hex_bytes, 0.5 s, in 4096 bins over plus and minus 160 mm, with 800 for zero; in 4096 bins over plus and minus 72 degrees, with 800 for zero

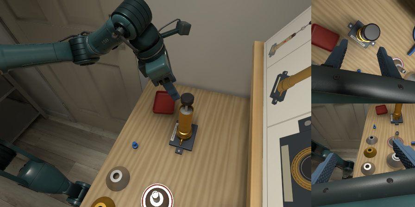R -235 310 -110, 10 41 91, 99 -3 -9, 110. L 23 341 343, 38 92 1, 9 -2 -100, 58. Base. Camera 591, -6 77 64, 100 7 0

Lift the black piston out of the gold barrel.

80080080080080080000084B84986383E7C27AE781800800800
